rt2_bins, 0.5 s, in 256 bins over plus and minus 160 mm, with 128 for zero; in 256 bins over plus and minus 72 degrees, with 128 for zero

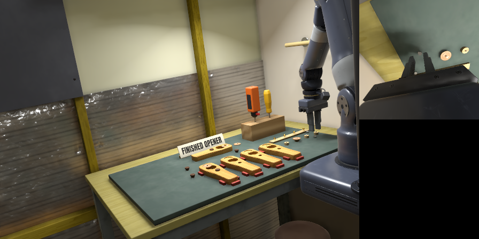R 376 -153 61, 0 0 -100, -1 100 0, 25. Base. Camera -534 847 437, 89 -41 -20, -44 -88 -15

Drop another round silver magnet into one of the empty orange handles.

0 128 129 117 128 128 128 198 128 128 128
